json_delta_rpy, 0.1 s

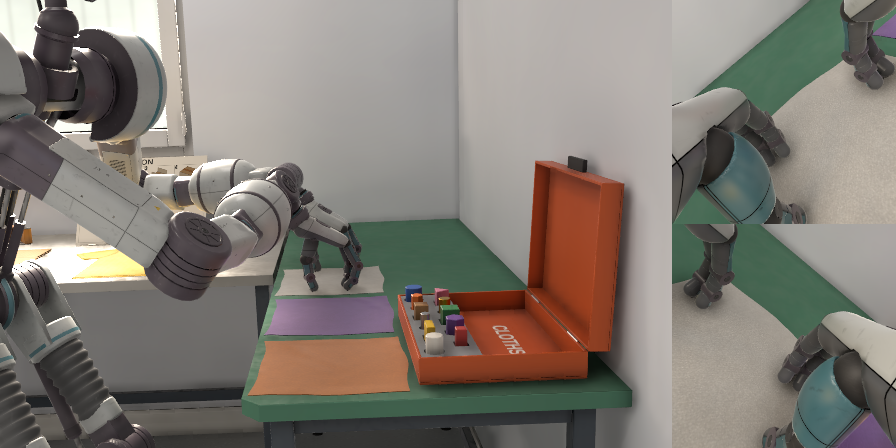R 422 464 21, 1 1 -100, 81 58 2, 55, tips 21 20 153, 30 95 154, 6 96 154. L 354 626 21, 2 0 -100, -97 -26 -2, 58, tips 21 -19 153, 30 -97 155, 6 -98 155. Camera 1138 -1027 461, -41 89 -18, 91 42 -4

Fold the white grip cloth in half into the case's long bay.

{"right": {"position": {"x": 0.1, "y": -0.1, "z": -0.8}}, "left": {"position": {"x": 0.0, "y": 0.0, "z": -1.3}}}
